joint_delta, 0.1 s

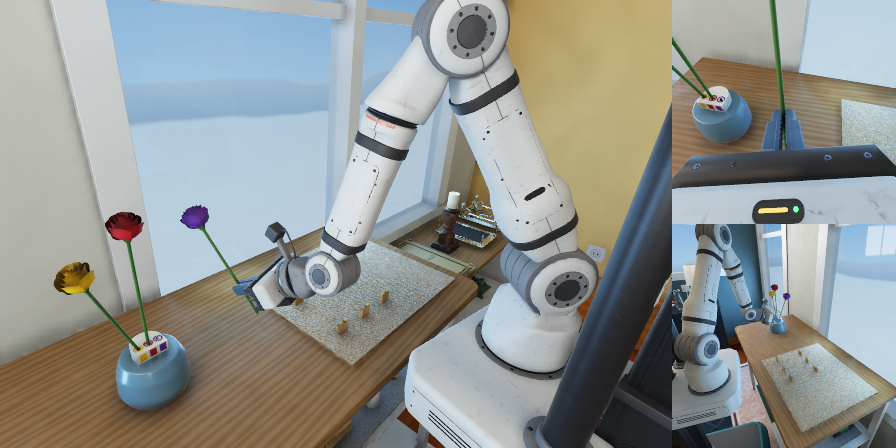R joints -56 26 137 39 -48 -18, 436 370 177, 81 35 -48, 44 -89 9, 4. Torso joints 492. Camera -157 617 616, 71 -56 -43, -60 -80 4

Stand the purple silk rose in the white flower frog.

R472552473461398572496
